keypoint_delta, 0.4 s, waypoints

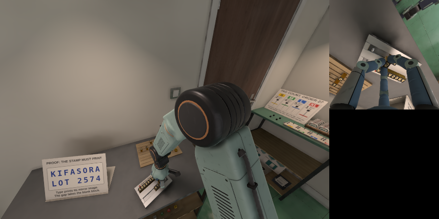R -21 661 318, 0 100 0, -75 0 -66, 11, tips 0 -5 145, 15 9 146, -16 9 146. Base. Camera 726, 0 52 85, 100 0 0

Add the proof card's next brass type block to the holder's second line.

R500506502493500491510501505t500506496i486495493m514495493 B500500500
